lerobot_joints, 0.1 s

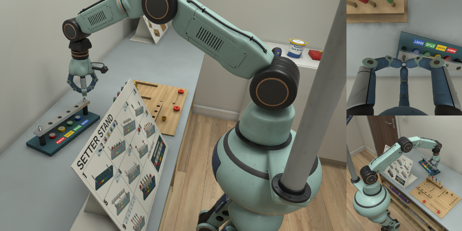R joints 14 57 59 1 60 -74, 633 -158 118, -1 0 -100, 51 86 -1, 10, tips 0 -14 132, 11 6 133, -11 6 133. Torso joints 317. Base. Camera 172 728 688, 10 -83 -56, -98 -18 10
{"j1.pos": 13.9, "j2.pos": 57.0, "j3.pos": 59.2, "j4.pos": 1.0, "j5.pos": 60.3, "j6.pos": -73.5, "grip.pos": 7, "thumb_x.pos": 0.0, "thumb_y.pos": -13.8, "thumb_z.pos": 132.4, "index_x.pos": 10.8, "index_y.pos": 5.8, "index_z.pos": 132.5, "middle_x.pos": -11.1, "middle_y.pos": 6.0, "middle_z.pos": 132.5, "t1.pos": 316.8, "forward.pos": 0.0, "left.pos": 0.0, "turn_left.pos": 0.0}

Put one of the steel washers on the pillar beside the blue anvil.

{"j1.pos": 13.8, "j2.pos": 57.8, "j3.pos": 59.2, "j4.pos": 1.1, "j5.pos": 59.3, "j6.pos": -73.8, "grip.pos": 0, "thumb_x.pos": 0.0, "thumb_y.pos": -12.5, "thumb_z.pos": 131.9, "index_x.pos": 7.7, "index_y.pos": 4.1, "index_z.pos": 130.4, "middle_x.pos": -8.1, "middle_y.pos": 4.2, "middle_z.pos": 130.4, "t1.pos": 316.9, "forward.pos": 0.1, "left.pos": 0.0, "turn_left.pos": 0.0}
